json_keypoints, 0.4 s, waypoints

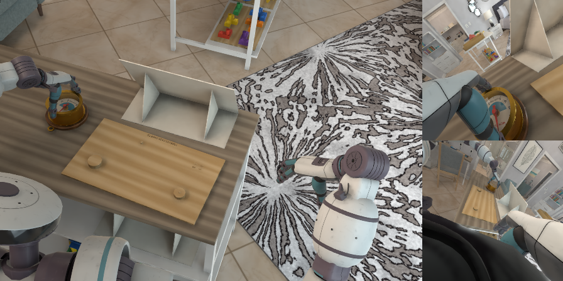R 418 -698 1084, 0 1 -100, 64 77 1, 119, tips 21 -14 152, 30 130 154, 6 130 154. L 855 124 933, -2 -1 -100, -94 34 1, 119, tips 22 17 150, 30 -133 153, 6 -132 154. Base. Camera -320 -405 2143, 65 -2 -76, 4 -100 6
{"right": {"points": [417.7, -698.7, 1203.5, 373.2, -751.0, 1083.0, 462.2, -644.2, 1084.0], "thumb": [21.4, -13.7, 151.9], "index": [29.9, 129.7, 153.6], "middle": [5.8, 130.3, 154.5]}, "left": {"points": [857.6, 126.0, 1052.8, 790.0, 147.7, 933.6, 920.9, 100.9, 932.0], "thumb": [21.5, 16.6, 150.0], "index": [30.0, -132.6, 152.5], "middle": [6.1, -132.5, 153.7]}, "base": [0.0, 0.0, 0.000]}

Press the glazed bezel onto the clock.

{"right": {"points": [417.5, -698.9, 1203.0, 373.0, -751.1, 1082.5, 462.0, -644.4, 1083.5], "thumb": [21.2, -13.5, 151.9], "index": [30.0, 129.5, 153.6], "middle": [5.7, 130.2, 154.5]}, "left": {"points": [854.0, 126.0, 1051.7, 789.6, 147.0, 932.1, 915.8, 102.2, 931.2], "thumb": [20.2, 6.7, 152.1], "index": [29.9, -121.6, 155.7], "middle": [6.0, -126.6, 154.5]}, "base": [-0.1, 0.4, 0.000]}
